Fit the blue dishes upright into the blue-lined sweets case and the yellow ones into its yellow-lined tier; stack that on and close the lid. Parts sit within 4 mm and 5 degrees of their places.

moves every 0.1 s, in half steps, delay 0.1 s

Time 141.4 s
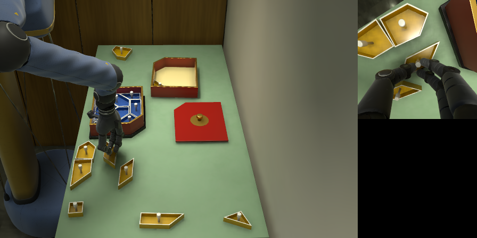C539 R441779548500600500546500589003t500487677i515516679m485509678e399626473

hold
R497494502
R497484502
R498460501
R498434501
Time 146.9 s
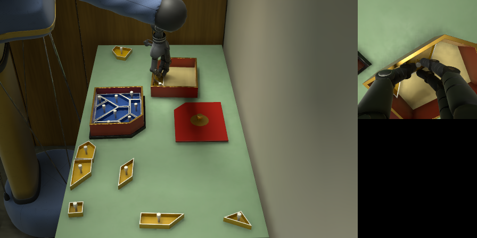C539 R483776681501600506557494582002t500487677i515515679m485508678e494651577

hold
Rt500502500i500497499
R497498502t500501500i500499500
Rt500499500i500501500m500502500
Rt500497500i500503500m500503500
Rt500496499i500504499m500505500
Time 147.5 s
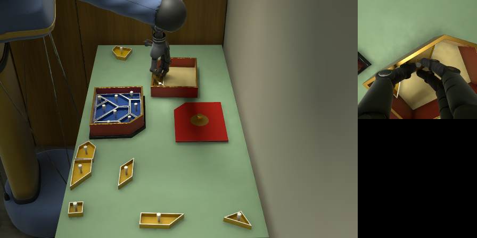C539 R483776681501600506557494582004t500487677i515517679m485509678e494651577

Rt500495499i500504499m500507500
Ri500500499
Rt500498500i500498500
hold
Ri500498500
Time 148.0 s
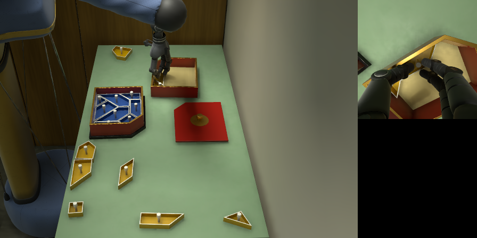C539 R483776681501600506557494582014t500481676i515518678m485516678e494651577

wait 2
R498490501
R498476501
R496446498
R491426486498498501500
R476440447498494501500e493458448
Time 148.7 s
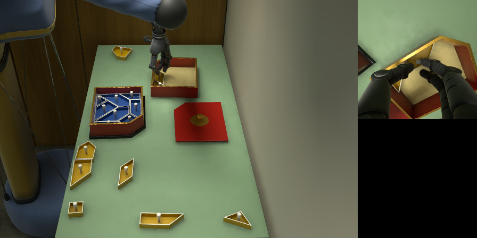C539 R483769681501600506557494582014t500481677i515518678m485517678e494648576

R460468404497488499500e478470405
R452488379497486499500e464484383
R447496372498486501500e452490376
R448500377498486501500e446490378
R448500377497486499500e438490380
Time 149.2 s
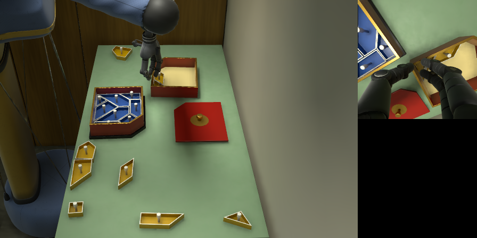C539 R472763653501600505547495588014t500481677i515517678m485517678e488640552

R449498378497486499500
R449500378497484502500
R448500377497484502500
R449498376497486499500e399482379
R450498380497488499500e392480382
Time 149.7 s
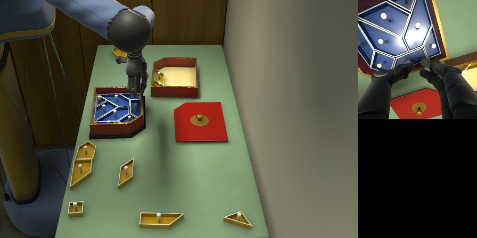C539 R459763619501600504534496594014t500481677i515517678m485517678e468638519

R452498384498486501500e380478386
R452498384498486501500
R453498388497488499500
R453500388497488499500
R454500387497486499500
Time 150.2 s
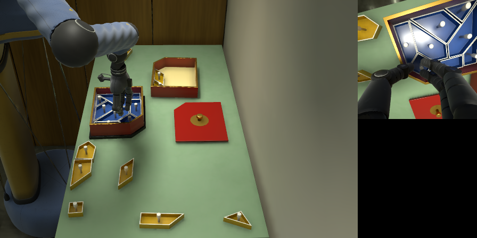C539 R447763587501600503523497597014t500481677i515517678m485517678e436632490

R454498387498486501500
R454496390498488501500
R454498387497488499500
R454498387497488499500
R452498384497486499500e340466469
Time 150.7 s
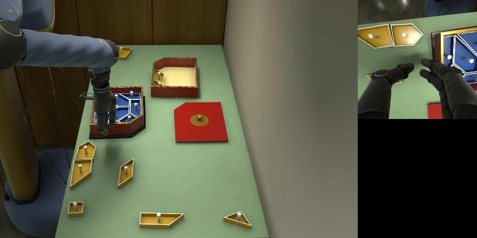C539 R435764556500600501510499599014t500481677i515517678m485517678e397624472

R452498379497486499500e338470480
R454498387499488498500
R461498409498490501500
R473498439498492501500
R490498473
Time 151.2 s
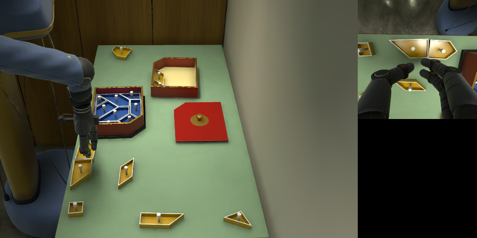C539 R424764527500600500499500600014t500481677i515517678m485517678e360616467

R498498494
hold
hold
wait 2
R499498503
hold
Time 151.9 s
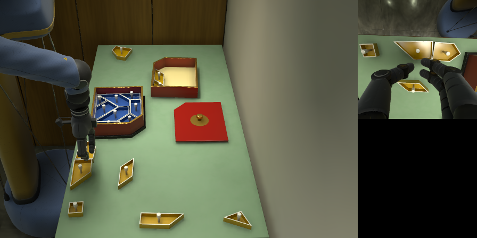C539 R424764525500600500498500600014t500481677i515517678m485517678e356615467

hold
R488506500
R478516500e488502500
R470536498e493508500
R471552499
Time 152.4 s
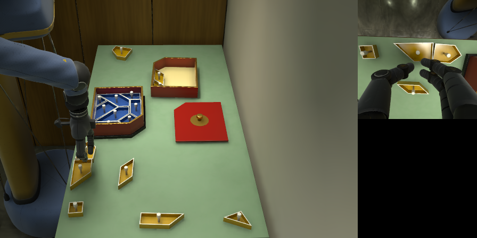C539 R422766525500600500498500600014t500481677i515517678m485517678e356615467

R481554500
R494544502
R499530503
R499516503
Re510496501
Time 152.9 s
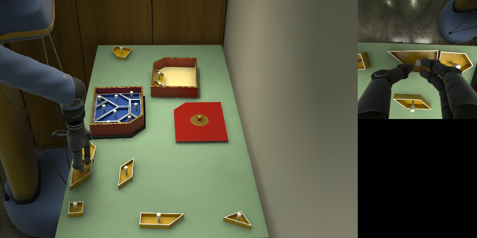C539 R418779524500600500498500600014t500481677i515517678m485517678e362617467

hold
hold
hold
Rt500504500i500495500m500497501
Rt500505500i500494500m500496501
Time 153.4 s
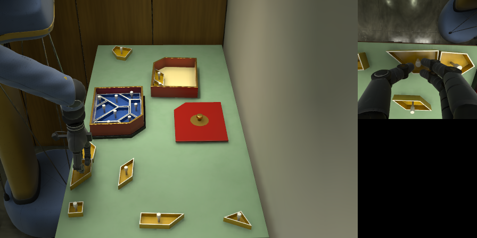C539 R418779524500600500498500600014t500481677i515517678m485517678e364616467

Rt500505500i500499499m500496500
Rt500499500m500494500
Rt500499500m500494500
Rm500495500
Rt500504499i500498500m500499499
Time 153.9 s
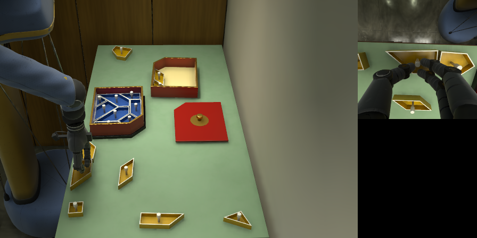C539 R418779524500600500498500600007t500484677i515516678m485509679e364616467

Rt500505499i500497500m500500499
hold
Ri500497499
Rm500499500
Rt500503499i500496499
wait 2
R498494504
R497486502
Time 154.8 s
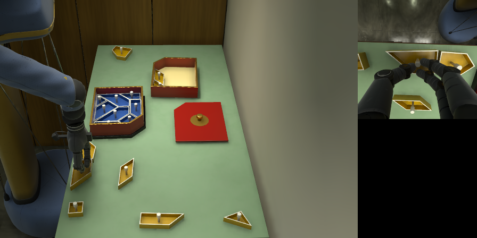C539 R418779524500600500498500600003t500486677i515515678m485508677e364616467

R498462501t500504499
R497434502
R498418504e440480503
R497418502e438486504
R498434501
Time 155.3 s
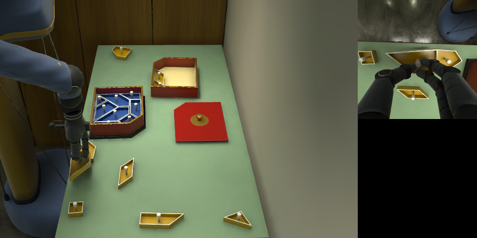C539 R418765524500600500498500600002t500487677i515516679m485508677e354613467

R499456503
R501478502
hold
hold
hold
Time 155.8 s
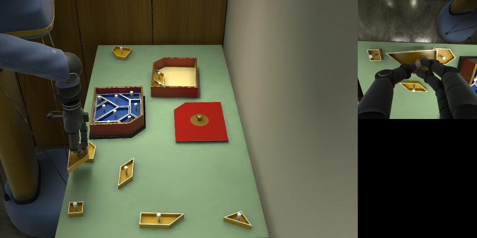C539 R418757524500600500498500600002t500487677i515516679m485508677e347610468

R509496525500494500500
R519496552500484500500i500495498
R534498583498472501500
R544498602498464501500e627538498
R547498612498462501500e641546505
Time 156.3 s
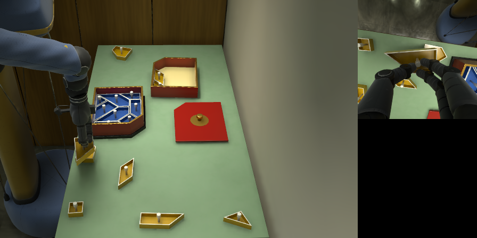C539 R423757537500600500484500599002t500487677i515515678m485507677e360613467

R547498612498462501500
R544496610498462501500
R541496606501462502500
R540496605501464502500
R540496605500464500500
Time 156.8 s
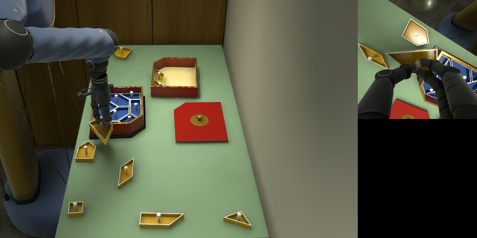C539 R435757566499600499451500587002t500487677i515515678m485507677e400625473

R541498606498464501500e645534564
R540498605498464501500e640528575
R544496607500464500500e631522583
R541496606500462500500e621522589
R542496611501462502500e615520595
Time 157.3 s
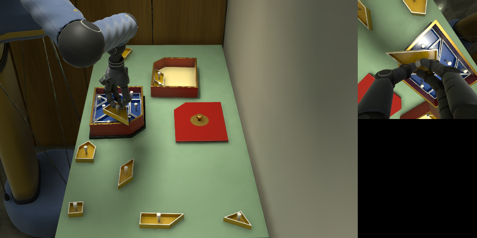C539 R447758594499600498425501566002t500487677i515515678m485507677e440634493

R543496612499462503500e609520601
R546496613500460500500e601514607
R545496616500460500500e593512609
R544498614500460500500e582508607
R544496614501460502500
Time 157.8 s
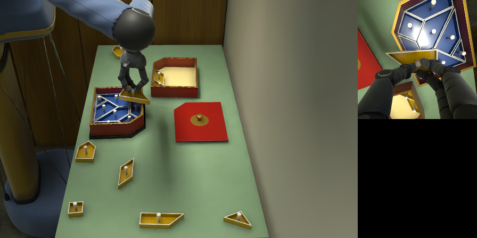C539 R459758624498600497406499534002t500487677i515515678m485507677e471639523

R546496613501460502500
R546496613500460500500
R546496613500462500500e553500609
R544496614500462500500e548490609
R542496611501462502500e548452616
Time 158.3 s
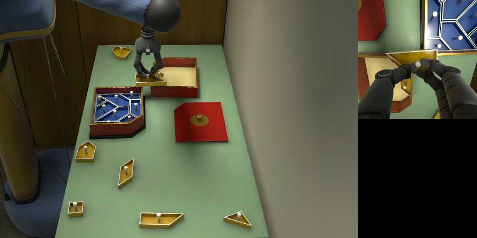C539 R472758655497600496400497497002t500487677i515515678m485507677e489640555

R541498609501462502500e546426625
R546496610502462499500e535444618
R545496609503462501500e521480608
R545496611501460502500e515494606
R546496613501460502500e511498607
